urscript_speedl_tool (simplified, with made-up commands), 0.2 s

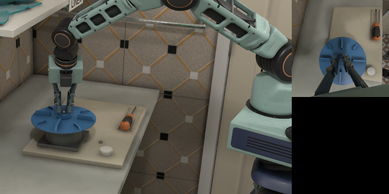R -211 615 1374, -8 93 37, 98 1 20, 17. Base. Camera 752, 3 38 92, 100 -7 0

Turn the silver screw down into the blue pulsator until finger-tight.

speedl(in_tool([0.002, 0.000, -0.002, 0.04, 0.00, -0.09]), a=5)
rq_move(213)
set_base([0.000, 0.000, 0.00])
